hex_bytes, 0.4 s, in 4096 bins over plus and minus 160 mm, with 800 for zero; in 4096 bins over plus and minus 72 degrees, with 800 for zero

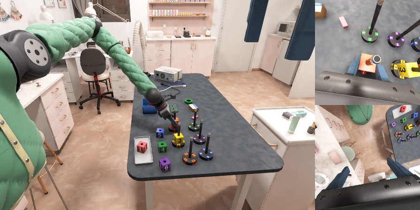R 149 36 250, 0 100 0, 6 0 100, 110. L 100 586 894, 60 80 1, 2 -1 -100, 40. Camera 642, 0 47 88, 100 1 0

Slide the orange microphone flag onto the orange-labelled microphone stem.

8008008008008008000009F280C5577EC804826C6A
